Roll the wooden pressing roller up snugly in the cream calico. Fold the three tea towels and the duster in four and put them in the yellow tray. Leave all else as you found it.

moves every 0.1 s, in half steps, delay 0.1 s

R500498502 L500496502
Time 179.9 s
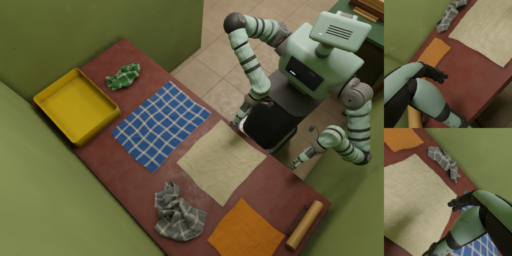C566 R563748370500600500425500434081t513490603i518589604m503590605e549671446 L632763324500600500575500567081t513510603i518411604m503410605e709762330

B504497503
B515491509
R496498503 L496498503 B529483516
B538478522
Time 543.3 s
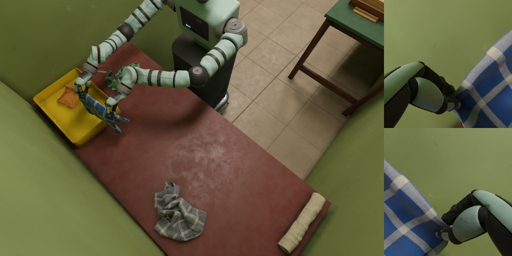C566 R367730400469585458449448432002t512526605i518539604m506541607e411732504 L403730373469585457551553568001t513473606i518460605m503458606e501701400

B509501445
L507494503500500502500 B507501456
L506496501 B505500467
L506496499 B503500480
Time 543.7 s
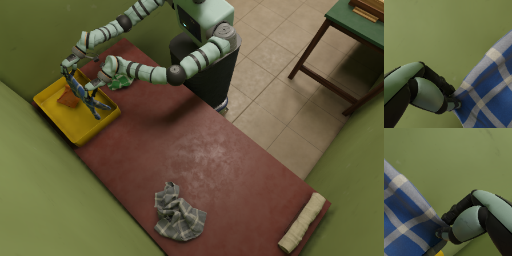C566 R351730422463585463439448440002t512526605i518539604m507541607e409732515 L382730390463585462560553560001t513473606i518460605m503458606e486701402

hold
hold
B500500500
hold
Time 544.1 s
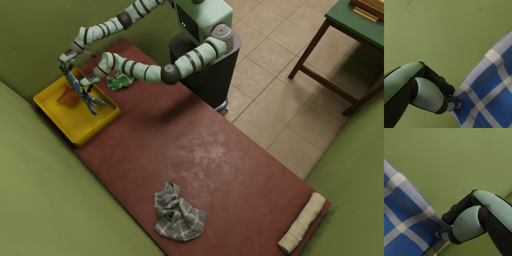C566 R347730427462585464437448442002t512526605i518539604m507541607e409732519 L378730395462585464562553558001t513473606i518460605m503458606e482701403

hold
hold
hold
R499496496 L501498496
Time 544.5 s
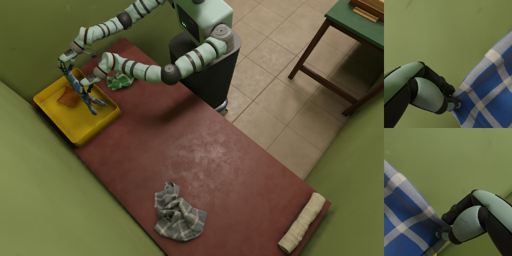C566 R347730427462585464437448442002t512526605i518539604m507541607e409732519 L378730395462585464562553558001t513473606i518460605m503458606e482701403

R496498487498500502500 L496500489498500502500
R490502477497498505500 L490502479497500505500
R483504471495498507500 L485502470495498505500
R482504469495498505500 L482504469495498505500
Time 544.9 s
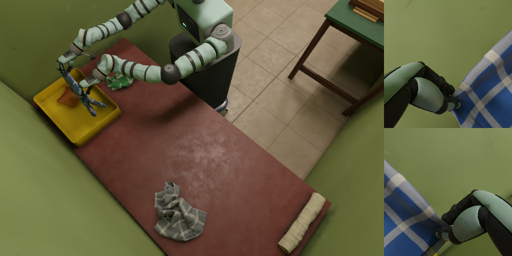C566 R345730424461584463438446443002t512526605i518539604m507541607e409730516 L376730392460584463561554557001t513473606i518460605m503458606e481702403

R483502471495498505500 L485504472497500505500
R488502478497500505500 L490502479497500505500
R493500485499500504500 L496500487497500505500
L499498492
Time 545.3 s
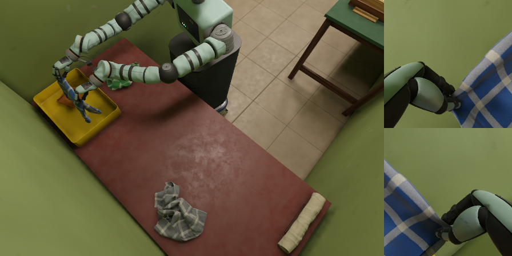C566 R341732418458582460441442444002t512526605i518539604m507541607e410726511 L372732385458582460559558556001t513473606i518460605m503458606e479703407

hold
R504496501
L505496503
hold
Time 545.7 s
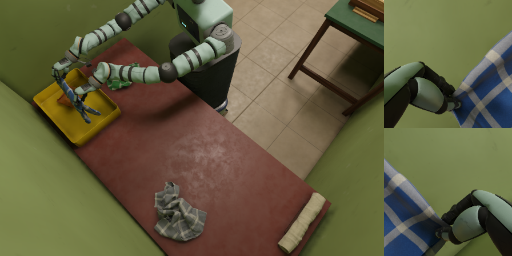C566 R340732416457581460442441444002t512526605i518539604m507541607e410725509 L371732384457581459558559556001t513473606i518460605m503458606e478703407

hold
L504494501
R502494502
Re495502497 Le496502501
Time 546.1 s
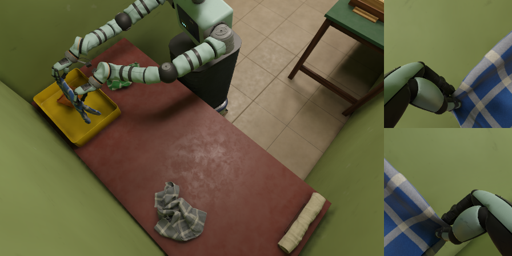C566 R340732416457581460442441444002t512526605i518539604m507541607e410725509 L371732384457581459558559556001t513473606i518460605m503458606e478703407

R504494501e491512497 Le495508495
R504494501e491518495 L504496501e494514491
Re489520496 Le496514490
Re487524496 L504492501e494516487
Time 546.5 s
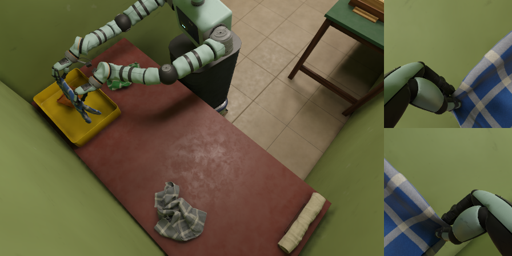C566 R340732416457581460442441444002t512526605i518539604m507541607e409728509 L371732384457581459558559556001t513473606i518460605m503458606e478705405

R505492503e485528495 Le493522485
Re483530493 Le493524485
R502492502498500500500e482532491 Le493526483
Re482534489 L502492502e491526483
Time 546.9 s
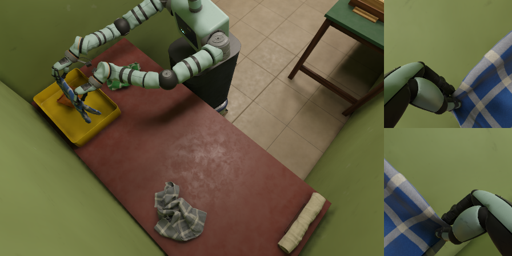C566 R341732416458581460442441444002t512526605i518539604m507541607e405737509 L371732384457581460558559556001t513473606i518460605m503458606e478710400

Re480532489 Le491526483
Re480532487 Le491530483
Re481532485 L504494501e489530484
Re481532485 Le489530486
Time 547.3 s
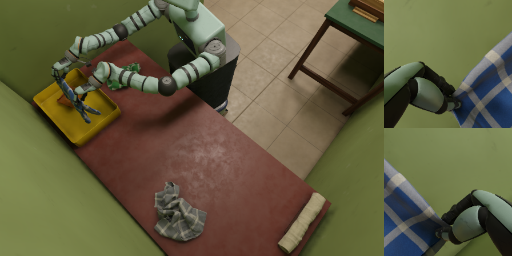C566 R340732416458581459441441444002t512526605i518539604m507541607e401743507 L371732384457581460559559556001t513473606i518460605m503458606e477715396

R504494501e481532483 Le488532488
Re481530483 L504496501e486532488
R502496502e481530483 Le486532488
Re483526483 L502496502e486528490
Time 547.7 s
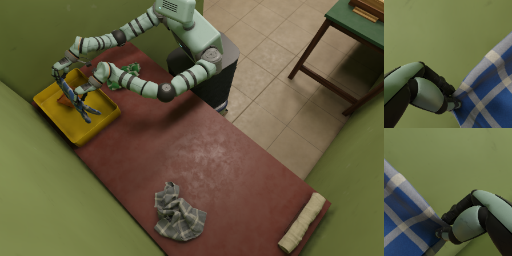C566 R340732416458581459441441444002t512526605i518539604m507541607e397751504 L371732384457581460559559556001t513473606i518460605m503458606e475721392

R504498501e487522484 Le487524494
Re492516487 L504496501e489520496
Re492512489 Le491518497
R502500502 L504500501
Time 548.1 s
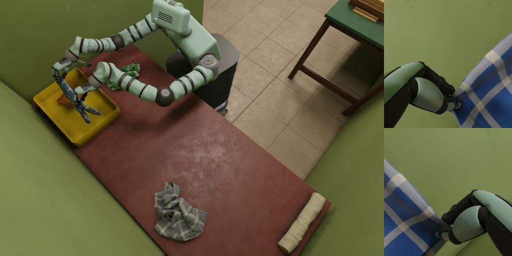C566 R340732416458581459441441444002t512526605i518539604m507541607e393757501 L371732384457581460558559556001t513473606i518460605m503458606e473727389

hold
R502498502
hold
hold
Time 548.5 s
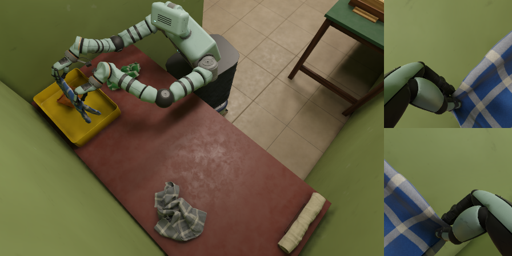C566 R340732416457581459442441444002t512526605i518539604m507541607e393757501 L371732384457581459558559556001t513473606i518460605m503458606e473727389

hold
hold
L502498502
hold
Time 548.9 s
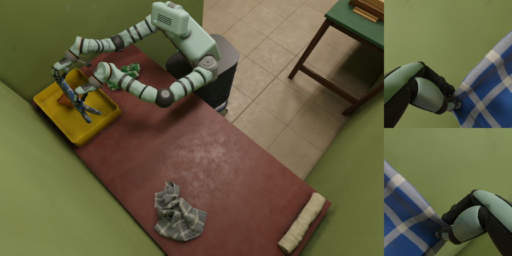C566 R340732416457581459441441444002t512526605i518539604m507541607e393757501 L371732384457581459558559556001t513473606i518460605m503458606e473727389

hold
hold
hold
hold
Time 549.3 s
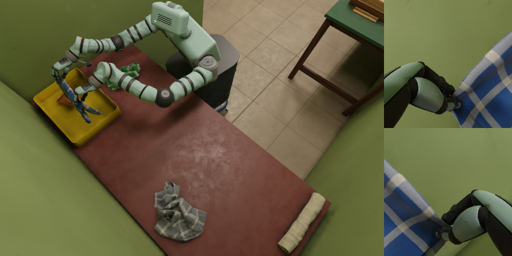C566 R340732416457581459441441444002t512526605i518539604m507541607e393757501 L371732384457581459558559556001t513473606i518460605m503458606e473727389

hold
hold
hold
hold
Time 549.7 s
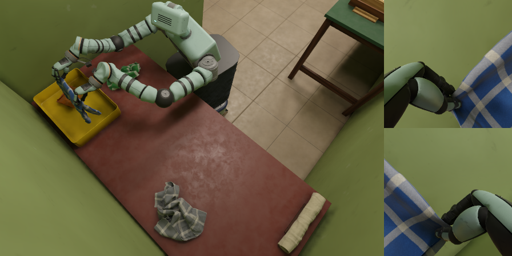C566 R340732416457581459441441444002t512526605i518539604m507541607e393757501 L371732384457581459558559556001t513473606i518460605m503458606e473727389

hold
hold
hold
Re491494506
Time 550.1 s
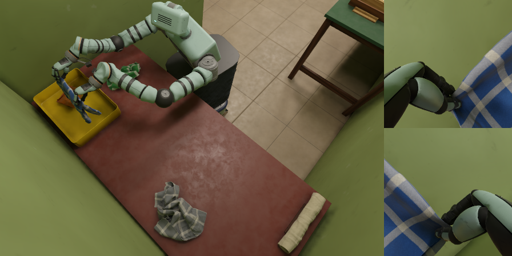C566 R340732416457581459441441444002t512526605i518539604m507541607e393757501 L371732384457581459558559556001t513473606i518460605m503458606e473727389

Re480478524
Re476462535
R504494501e478452538
Re484452535
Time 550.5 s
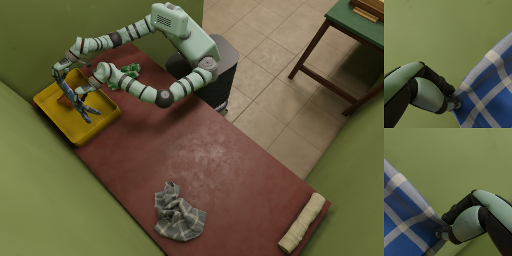C566 R340732416457581459441441444002t512526605i518539604m507541607e389753506 L371732384457581459558559556001t513473606i518460605m503458606e472728389

Re487450531
Re492460522
hold
R502498502
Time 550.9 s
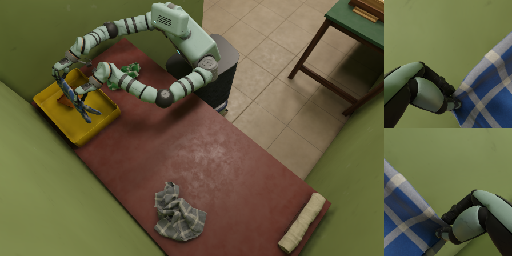C566 R341732416457581459441441445002t512526605i518539604m507541607e386742513 L371732384457581459558559556001t513473606i518460605m503458606e472728389

R502496502
hold
hold
hold
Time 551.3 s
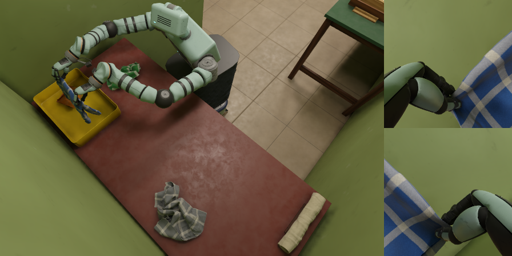C566 R340732416457581459441441444002t512526605i518539604m507541607e386742514 L371732384457581459558559556001t513473606i518460605m503458606e472728389

hold
hold
R499500496 L497500496
R492502491500500502500 L492502491498500502500
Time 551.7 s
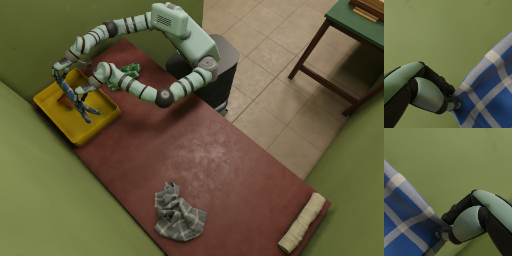C566 R340732416457581459441441444002t512526605i518539604m507541607e386742514 L371732384457581459558559556001t513473606i518460605m503458606e472728389

R485506486498500502500 L487508484
R480512481496500503500 L480512479496500503500
R475518476497500505500 L475516476495500505500
R473520474497500505500 L475520474497500505500
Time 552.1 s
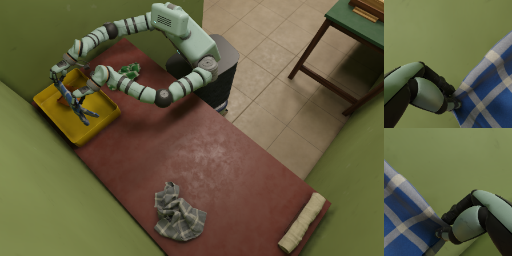C566 R337734413456580458442440445002t512526605i518539604m507541607e387743511 L367734381456580458558560555001t513473606i518460605m503458606e471729390

R477524474495500505500 L475524474497500505500
R477526476495500505500 L477524476495500505500
R477526476497500505500 L479526475495500505500
R479526475497500505500 L479528475497500505500
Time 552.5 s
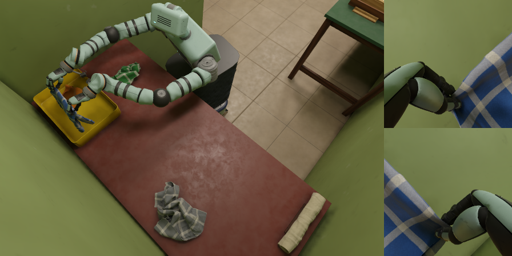C566 R330740407454577456444436447002t512526605i518539604m507541607e389745505 L361740375454577456556564553001t513473606i518460605m503458606e468733393

R482530477 L479530475
R482534481496500503500 L482534481496500503500
R490538490 L492538487
R497542496 L497540494500500502500e492518514
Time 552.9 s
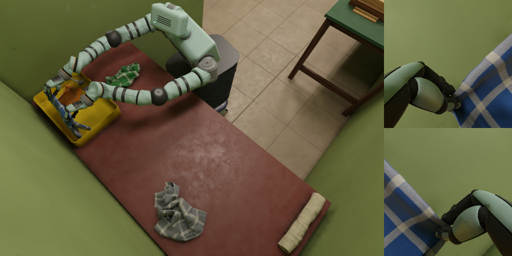C566 R325749401452575454446434448002t512526605i518539604m507541607e393747497 L355749369452575454554566552001t513473606i518460605m503458606e464738397

R502542502502500500500 L502542502502500500500
R509540505505500495500 L509540505505500495500
R517534515507500493500 L517534515509500492500
R527524526510500490500 L526524524510500490500
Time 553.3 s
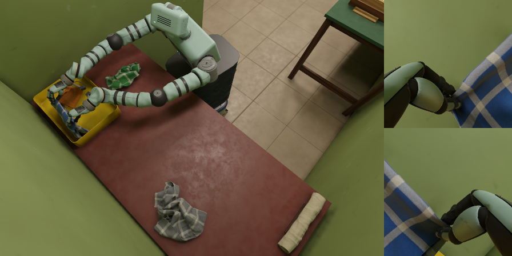C566 R324758401453576455445436447002t512526605i518539604m507541607e393750497 L355758368453576455555565553001t513473606i518460605m503458606e464740398

R532516533510500488500e485510531 L532516531510500488500
R534510535510500488500 L534512533510500488500
R534512535512500488500 L534514535510500488500
R532514531512500488500 L532514531512500488500
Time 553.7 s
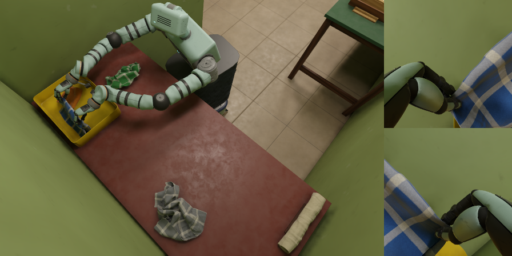C566 R330763407460583461440444443002t512526605i518539604m507541607e390754506 L361763375460583461560556558001t513473606i518460605m503458606e468742393

R527514528512500488500 L529514527512500488500e505500493
R525510526510500490500 L526510524510500490500
R520508521507500493500 L520506521507500493500
R515504514505500493500 L515504514505500493500
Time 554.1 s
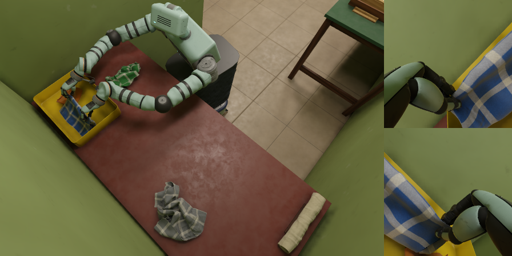C566 R336767413467589469436454438002t512526605i518539604m506541607e388755511 L367767381467589469564546562001t513473606i518460605m503458606e470743390

R509500507 L509500507
hold
hold
hold
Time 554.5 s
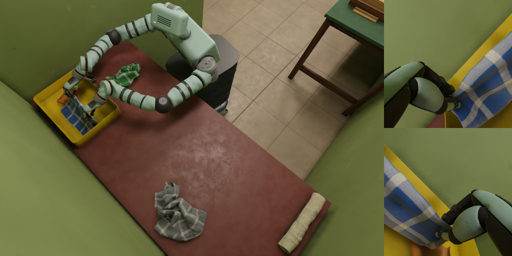C566 R338768415469591471434458437002t512526605i518539604m506541607e387756513 L369768383470591470565542563001t513473606i518460605m503458606e470743390

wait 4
R507498505502500500500 L507498505502500500500
R510502508504500497500 L510502508504500497500
R512506512503500495500 L514506512503500495500
R517510515505500495500 L517510517505500495500
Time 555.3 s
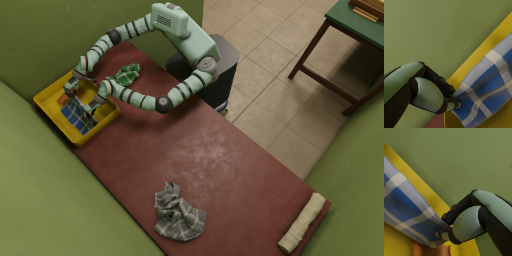C566 R339769416471591472434460437002t512526605i518539604m506541607e387756514 L370769384471591472566540563001t513473606i518460605m503458606e471744389

R520516519507500495500 L520516519507500495500
R520522519505500493500 L519522517505500495500
R517524515505500493500 L517526515505500495500
R515526514505500495500 L515528516505500493500
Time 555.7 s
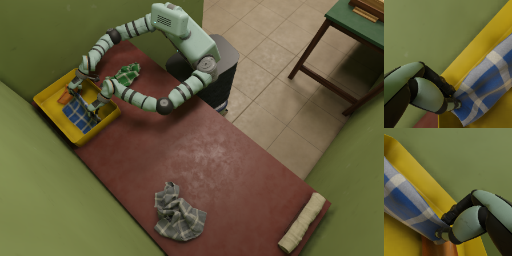C566 R343774420475594476432465435002t512526605i518539604m506541607e387758517 L373773388474594476567535565001t513473606i518460605m503458606e472746388

R512526510504500497500 L512526512505500495500
R508524509504500497500 L510524508504500497500
R507518505 L507518505
R507510503e502500498 L505512503502500498500
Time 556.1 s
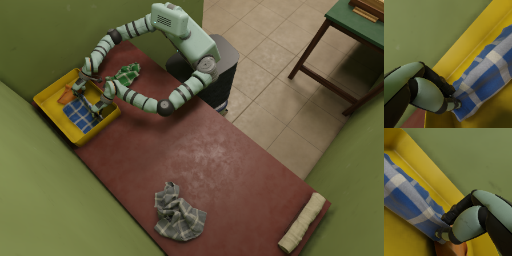C566 R344779422477595479431468434002t512526605i517539604m506541607e387761518 L375779390477595478568532566001t513473606i518460605m503458605e472749388

R504504501
hold
hold
hold
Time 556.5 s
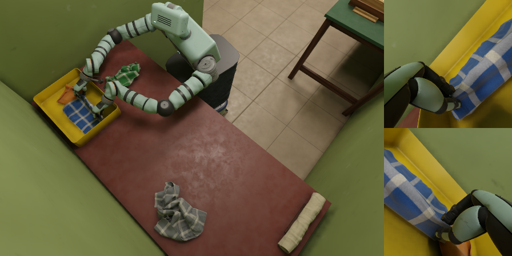C566 R345781422477595479431469434002t512526605i517539604m506541607e387761519 L376781390478595479569530566001t513473606i518460605m503458605e472749388

Rt502518494i499492496m498493496 Lt501481494i498509496m501504498
Rt502507497i500504500m497504498 Lt500493497i500497500m501494500
Rt501495499i500519501m498515499 Lt500506499i501484502m501485500
Rt501490500i500522501m499519500 Lt500512499i502483500m500481500
Rt500487500i500520500m499514499 Lt500514500i501481499m500484500
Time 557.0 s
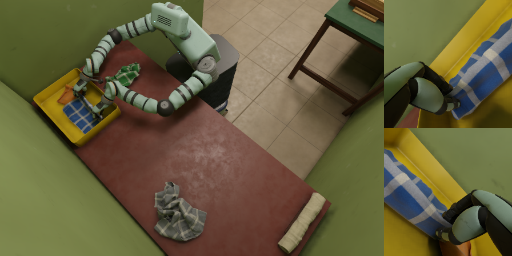C566 R345781422477595479431469434005t512527604i518544605m504546605e387761519 L376781390478595479569530566005t513472604i517455606m503452605e472749388

Rt500492501i500510500m499510500 Lt500508500i500488499m500491500
Rt500497500i500503500 Li500494500m500497500
Rm500503500
hold
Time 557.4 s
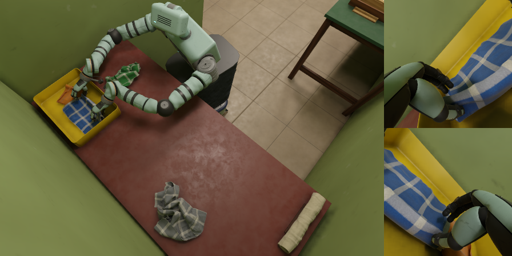C566 R345781422477595479431469434034t512515605i518563605m503562605e387761519 L375781390478595479569530566034t513484604i518437605m503437606e472749388

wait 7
R504496501502500498500 L504498501
R505498503505498493500 L507500503504502497500
R507500507510498490500 L509500505508502490500
R512500508514500485500 L510500508514500485500
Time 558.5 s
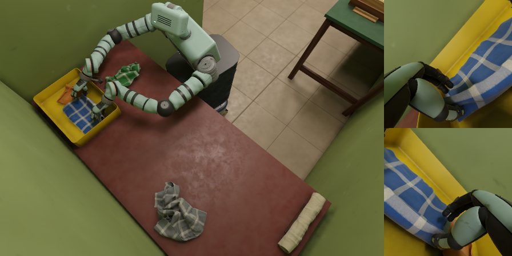C566 R345782423480596480431472433034t513516604i518563605m504562605e387760519 L376782391479596480569529566035t513484604i518437605m503437606e472749388

R515500514517500481500 L515500514517500481500
R520496519521500478500 L522498519521500478500
R522486521519500480500 L522486521519500480500e491482508
R520472521514500485500 L520472519514500485500
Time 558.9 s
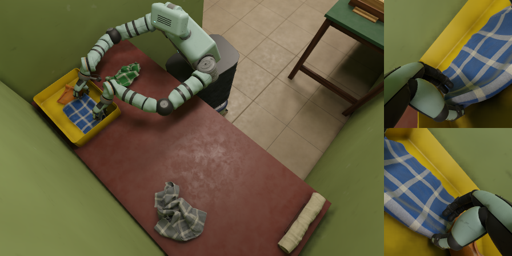C566 R348782426493600493429490431034t513516604i518563605m504563605e387756516 L379782394492599493572510569035t513484604i518437605m503437606e471748389

R515458518508500490500 L517458515509500492500
R510448508 L512448510504500497500
R507444503 L509444505
R507442503 L507442503
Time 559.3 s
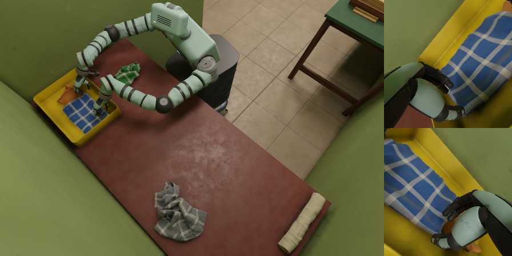C566 R351775429501600500428501430034t513516604i518563605m504563605e386751515 L382775397499600500573501569035t513484604i518437605m503437606e471742389

R509442505 L508444501
R509442503 L514444498
R512442500 L518444497
R514444498 L519444495
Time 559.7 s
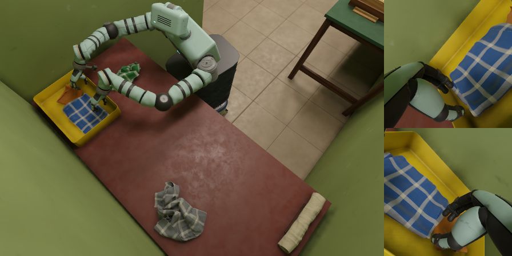C566 R352762430501600500428501430034t513516604i518563605m504563605e386744514 L384763397499600500572500569035t513484604i518437605m503437606e471736389

R512450498 L519448493
R512454498 L519454493
R512462500 L517462493
R510472500 L511472494
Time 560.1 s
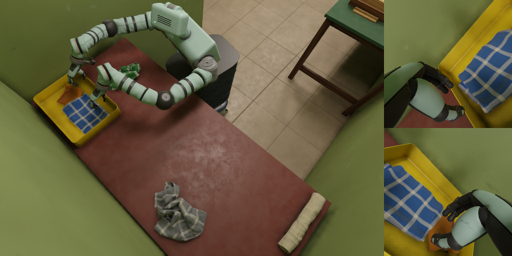C566 R355751429501600500428501430034t513516604i518563605m504563605e387737511 L388751395499600500573501569035t513484604i518437605m503437606e473729388

R506482501 L508482497
hold
hold
hold
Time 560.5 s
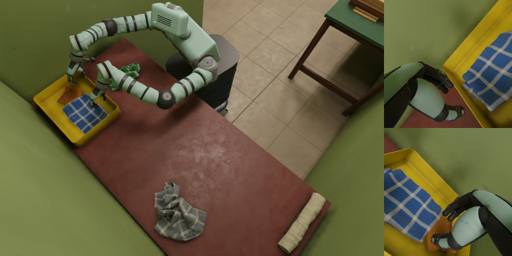C566 R356748429501600500428501430034t513516604i518563605m504563605e387736511 L389748394499600500573500569035t513484604i518437605m503437606e474728388

R504490501 L504492501
R504476501e509480494 L507478503e501482508
R507460503498500502500e515464495 L507460503498500502500e505466515
R509448505e522454496 L507448505e506456523
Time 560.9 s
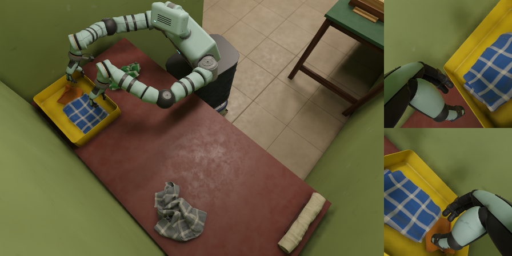C566 R356743429500600500428500430034t513516604i518563605m504563605e388731511 L389744394499600500573501569035t513484604i518437605m503437606e475724389

R507444505e525450490 L507446505e503454526
R503450504e524452488 L504450501e501460526
R500460500e524458488 L502460500e502464524
R502462498e525456490 L500462500e502464524
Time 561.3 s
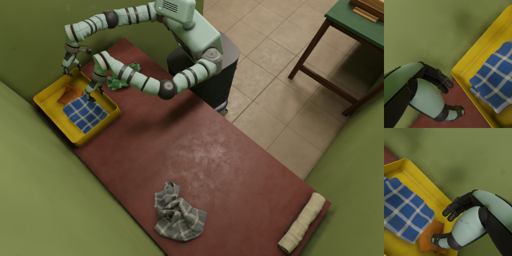C566 R356733430500600500428500430034t513516604i518563605m504563605e392723511 L390733395499600499572502569035t513484604i518437605m503437606e476716393

R504460499e525456490 L502460500e502464524
R503458504e525458490 L505460503e502464524
R502460502e524458488 L504458501e501464526
R502464502e524458488 L502464502e501466526
